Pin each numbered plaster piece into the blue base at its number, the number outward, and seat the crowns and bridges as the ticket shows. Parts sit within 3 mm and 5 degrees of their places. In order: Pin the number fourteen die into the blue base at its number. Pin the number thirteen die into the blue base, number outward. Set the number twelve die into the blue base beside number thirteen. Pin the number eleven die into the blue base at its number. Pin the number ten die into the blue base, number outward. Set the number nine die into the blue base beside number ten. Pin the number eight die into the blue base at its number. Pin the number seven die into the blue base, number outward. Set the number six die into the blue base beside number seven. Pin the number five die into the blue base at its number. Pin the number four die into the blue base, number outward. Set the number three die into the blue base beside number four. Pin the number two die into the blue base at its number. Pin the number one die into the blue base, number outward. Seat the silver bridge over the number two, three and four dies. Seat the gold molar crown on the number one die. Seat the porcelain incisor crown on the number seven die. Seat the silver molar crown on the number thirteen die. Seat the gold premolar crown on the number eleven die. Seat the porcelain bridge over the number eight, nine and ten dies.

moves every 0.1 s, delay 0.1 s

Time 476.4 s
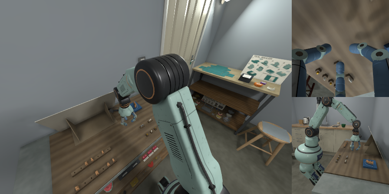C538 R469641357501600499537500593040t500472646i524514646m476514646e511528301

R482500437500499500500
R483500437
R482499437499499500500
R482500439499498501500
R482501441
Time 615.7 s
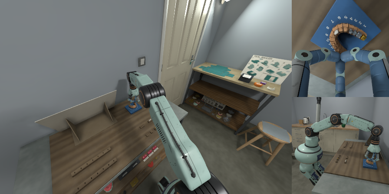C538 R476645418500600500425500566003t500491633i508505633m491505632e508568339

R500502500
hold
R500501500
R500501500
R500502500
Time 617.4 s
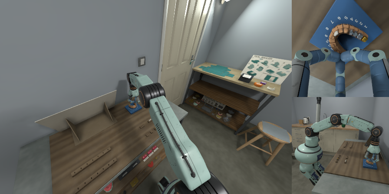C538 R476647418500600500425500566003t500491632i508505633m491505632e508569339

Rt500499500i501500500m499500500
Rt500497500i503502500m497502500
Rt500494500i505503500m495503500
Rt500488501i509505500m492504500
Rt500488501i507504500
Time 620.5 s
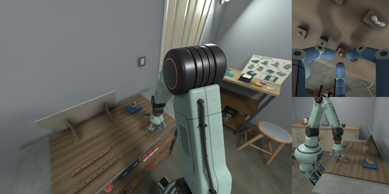C538 R519654357500600500576500565022t500481633i517510633m483509632e527524303

R500502500
R500504500
R500504500
R499503500
R499502500
R500501500
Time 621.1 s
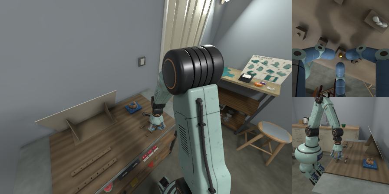C538 R519656357500600500576500565022t500481633i517510633m483509632e526524304

hold
hold
Rt500505500i496497500m504498500
hold
Rt500505500i496497500m504498500
Rt500504500i495497500m504497500
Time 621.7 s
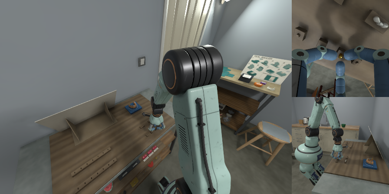C538 R519656357500600500576500565014t500485633i513508633m486508633e526525305

Rt500504500i495497500m504497500
Rt500505500i495497500m504497500
Rt500505500i495497500m505498500
Rt500505500i495497500m505498500
Rt500500499i499500500m505498500
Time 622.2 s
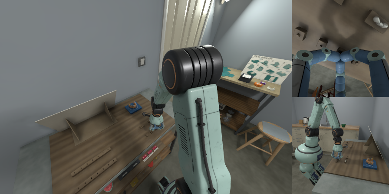C538 R519656357500600500576500565001t500492633i507504634m492504633e526525304

Rt500502498i497498497m502499498
hold
R500500500
R500499500
R500498500
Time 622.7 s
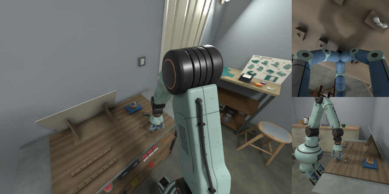C538 R519656357500600500576500565000t500492633i507504633m492504633e526525304

R500497500
R500496500
R500495500
R500494500
R500494500
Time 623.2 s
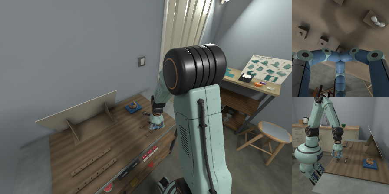C538 R519654357500600500576500565000t500492633i507504633m492504633e527524303

R500495500
R500496500
hold
hold
hold
R499493501
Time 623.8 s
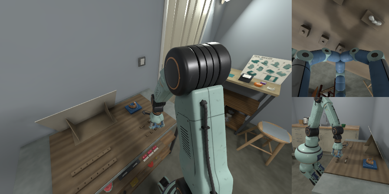C538 R519652357500600500576500565000t500492633i507504633m492504633e527523301

R498486502500499500500
R495481507500496500500
R491480513500494500500i498498499
R486487520499490500500
R481495527499486500500
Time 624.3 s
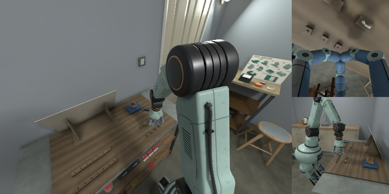C538 R517644360500600500572499569000t500492633i507504633m492504633e527521298

R476500534500484501500
R472500539500481501500
R472500539500480500500
R471501541501479500500
R472501540501479501500
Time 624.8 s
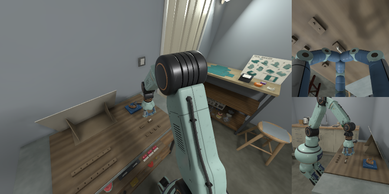C538 R504643378501600499546501589000t500492633i507504633m492504633e522530311

R472500538501479501500
R473500537501479501500
R474501536500478501500
R476501534500479501500
R478501531501480500500
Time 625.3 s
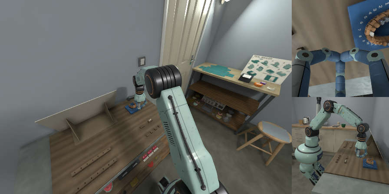C538 R488643399500600499507501600000t500492633i507504633m492504633e515544325

R482500526501481500500
R485500521501483501500
R489501515501488501500
R492501511500491500500
R495501507500494500500
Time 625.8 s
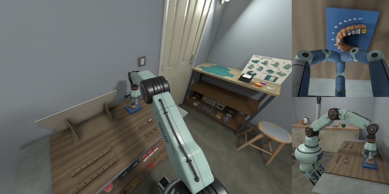C538 R479643412500600500475500597000t500492633i507504633m492504633e510558334

R498502503
R499502501501499500500
hold
R500501500
hold
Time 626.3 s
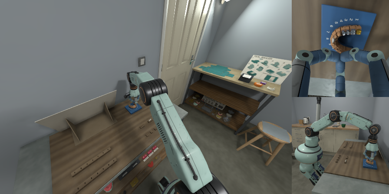C538 R477644414500600500469500595000t500492633i507504633m492504633e509562336

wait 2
R500501500
R500503500
R501504500
R501504500
R500504500
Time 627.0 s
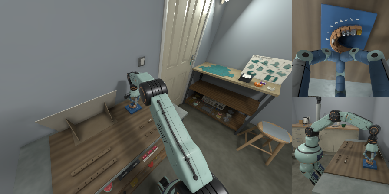C538 R478645415500600500469500595000t500492633i507504633m492504633e509562336

hold
R500502500
hold
R500502500
hold
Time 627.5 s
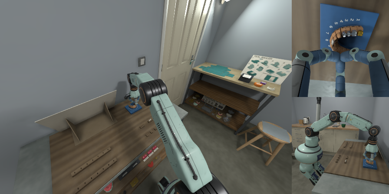C538 R478646415500600500469500595000t500492633i507504633m492504633e509562336

R500501500
R500501500
R500502500
R500503500
R500500500
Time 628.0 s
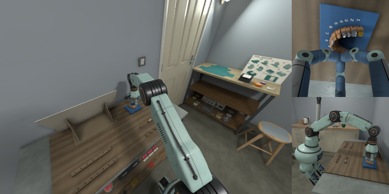C538 R477647415500600500469500595000t500492633i507504633m492504633e509562336

hold
hold
hold
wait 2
Rt500501499i499499499m502499498
Ri500499500m501499500
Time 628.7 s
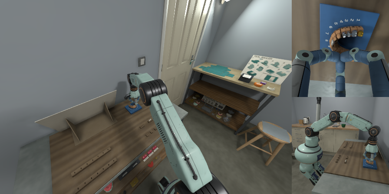C538 R478647415500600500469500595000t500492633i507504633m492504633e509562336

Rt500499500i501500500m499500500
Rt500497500i503502500m497502500
Rt500495500i505503500m495503500
Rt500490500i510506500m492505500
hold
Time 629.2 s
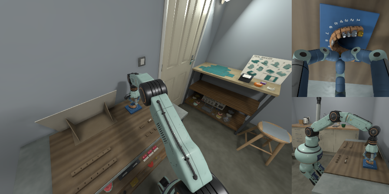C538 R478647415500600500469500595008t500488633i510506633m489506633e509562336

Ri505503500
hold
hold
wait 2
R501498500t500498500i501501500m498501500
R502495498500501500500
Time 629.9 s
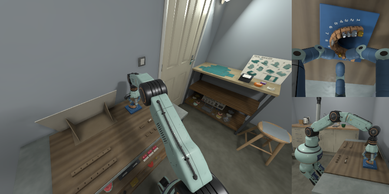C538 R478647415500600500469500595022t500481633i517510633m483509633e509562336

R507495492500505500500t500499500i501501500
R513495484500509500500
R523497472500515500500
R532498461500521500500
R538499452499524500500
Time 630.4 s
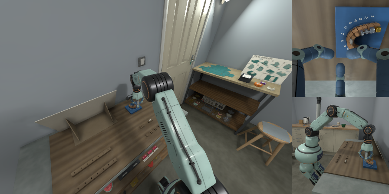C538 R486645405500600501486499599026t500479633i518511633m482510633e512552331

R540500449499526500500
R539506452499526500500
R537512456499524499500
R529516464499519499500
R519517475499513500500
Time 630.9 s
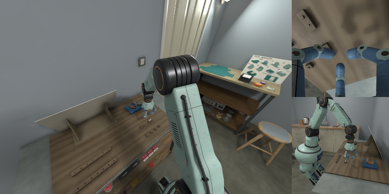C538 R506648380500600501532500595026t500479633i518511633m482510633e522532315

R511515487499507500500
R504511495
R501506499
R500502500
hold
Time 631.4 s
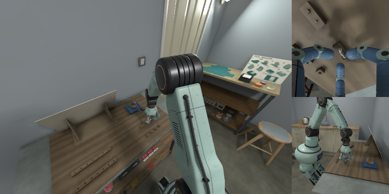C538 R510654375500600500541500591026t500479633i518511633m482510633e523531314

hold
R500503500
R500505500
R500506500
R500505500500501500500
R500503500
hold
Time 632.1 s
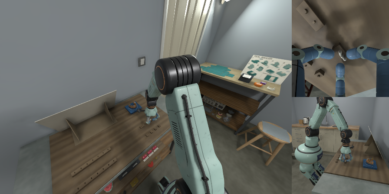C538 R510656375500600500541500591026t500479633i518511633m482510633e523532315

hold
Rt500506500i496497500m505497500
hold
Rt500505500i495497500m505497500
Rt500504500i495497500m505497500
Rt500504500i495497500m505497500
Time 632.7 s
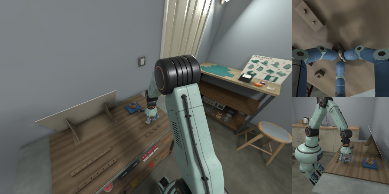C538 R510657375500600500542500591015t500485633i514508633m486508633e523532315

Rt500504500i495497500m505497500
Rt500505500i495497500m505497500
Rt500505499i499500499m503499499
Rt500501498i496498497m503499497
hold
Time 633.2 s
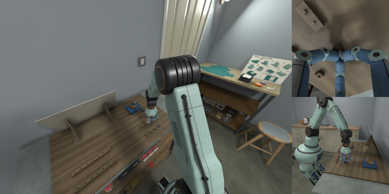C538 R510657375500600500541500591004t500490634i510506634m492504633e523532315

Rm501500499
Ri497498497m500501500
hold
hold
R500499500
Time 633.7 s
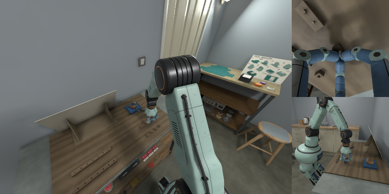C538 R510657375500600500541500591004t500489632i510505633m493503632e523532315

R500497500
R500497500
R500496500
R500495500
R500494500
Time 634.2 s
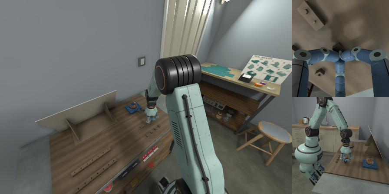C538 R510655375500600500542500591004t500489632i510505633m493504632e523532315

R500494500
R500495501
R500497501
R500499500
hold
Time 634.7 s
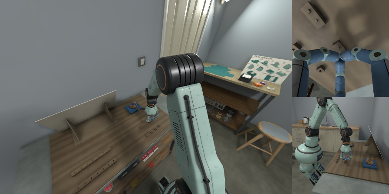C538 R510653375500600500542500591004t500489632i510505633m493504632e523531313

hold
R499493501
R498486502500499500500
R496481505500497499500
R492480509500496499500
R487487515500494500500
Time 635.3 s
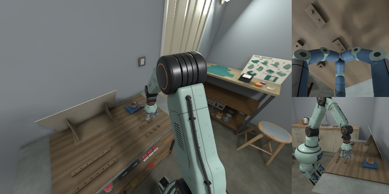C538 R509647376500600500540500592004t500489632i510505633m493504632e524529311

R482494520500491500500
R478499525500489500500
R475500527500487499500
R475500528500486499500
R475500528500486500500
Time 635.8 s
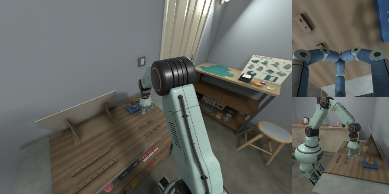C538 R499643387501600500522500597004t500489632i510505633m493504632e519535317

R476501528500485500500
R476501526501485500500
R479500524501486500500
R481500522500487500500
R483501519500488500500
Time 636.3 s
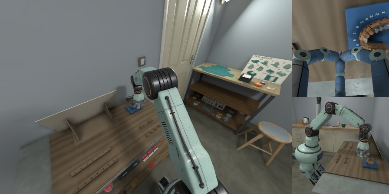C538 R486643402503600500495500600004t500489632i510505633m493504632e513547327

R485501516500489500500
R490500511500492500500
R494500507501494500500
R496501505501496500500
R497502503
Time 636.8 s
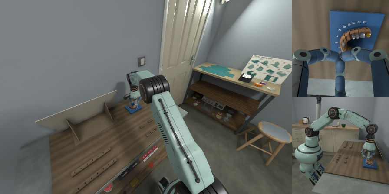C538 R479644409503600500477500597004t500489632i510505633m493504632e509556333

R499502501
R500502500
hold
hold
hold
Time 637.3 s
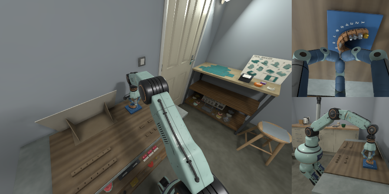C538 R479644410503600501476500597004t500489632i510505633m493504632e509557333

R500501500499499499500
R499503500498498497500
R499505500498498496500
R499504501
R500503500
R500502500
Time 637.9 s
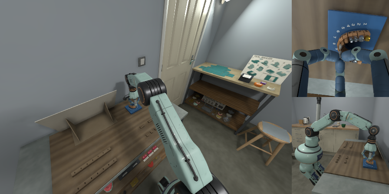C538 R478646410507600498473503596004t500489632i510505633m493504632e507561335

R500502500
R500502500
hold
R500501500
R500501500
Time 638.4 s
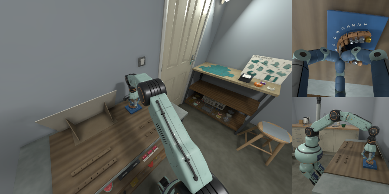C538 R478647410507600499473503596004t500489632i510505633m493504632e507561335

R500502500
hold
R500500500
hold
hold
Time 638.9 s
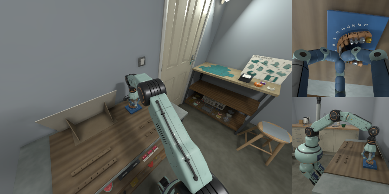C538 R478647410507600499473503596004t500489632i510505633m493504631e507561335

hold
hold
hold
R500498500
R500497500
hold
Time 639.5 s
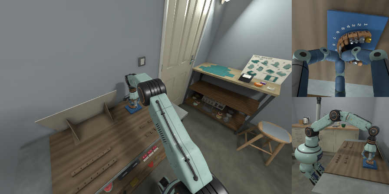C538 R478647410507600499473503596004t500489632i510505633m493504631e507561335

R500499500
hold
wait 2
R500500501499501501500
R501500501
R501501501
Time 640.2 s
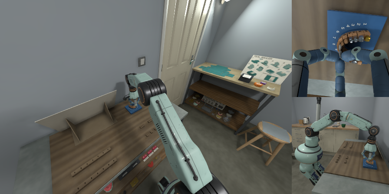C538 R478646411506600498474504597004t500489632i510505633m493504631e507561335

R500501500499500500500
R500502499
R500502500
R500501500
R500501500
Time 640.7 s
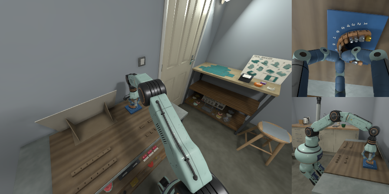C538 R479647411506600497474505597004t500489632i510505633m493504631e508562335

R500502500
hold
R500500500
hold
hold
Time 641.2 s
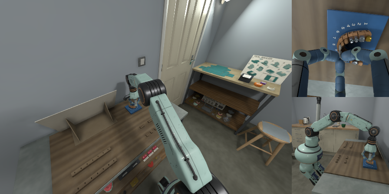C538 R479647411506600497474505597004t500489632i510505633m492504631e508562336

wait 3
R499498499
R499497499
R500498500
hold
hold
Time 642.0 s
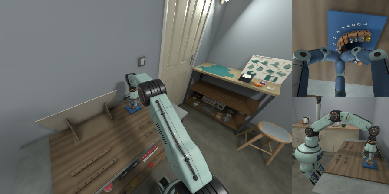C538 R478646410506600497474505597004t500489632i510505633m492504632e508562335

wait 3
R500500499500500499500
R500501499
hold
R500501500
R500502500
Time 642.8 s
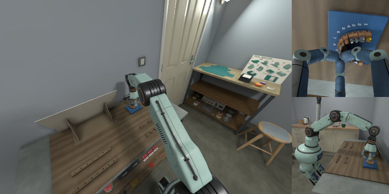C538 R479647410507600497474505597004t500489632i510505633m492504632e507562335

hold
R500501500
R500501500
R500502500
R500503500
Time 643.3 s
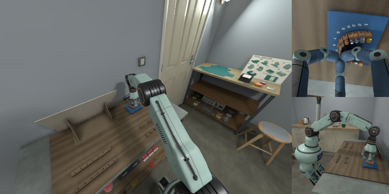C538 R478647410507600497474505597004t500489632i510505633m493504631e507562335

hold
hold
hold
Rm500501501
Ri499499499m500501500
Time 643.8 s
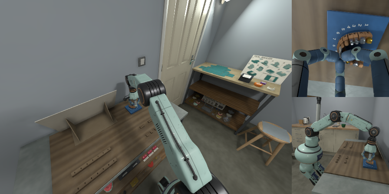C538 R478648410507600497474505597004t500489632i510505633m492504631e507562336

Rt500499500i501501500m499500500
Rt500496500i503502500m497501500
Rt500494500i505503500m495503500
Rt500491500i508504500m491506500
hold
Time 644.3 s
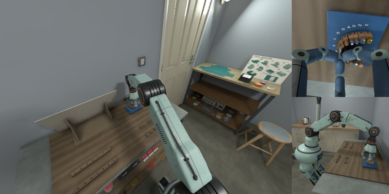C538 R478648410507600497474505597010t500486632i512507633m490505632e507562336

Rt500496501i504502500m495504501
Ri501501500
Rm499501501
hold
hold
R500494500t500489500i510506500m490506500
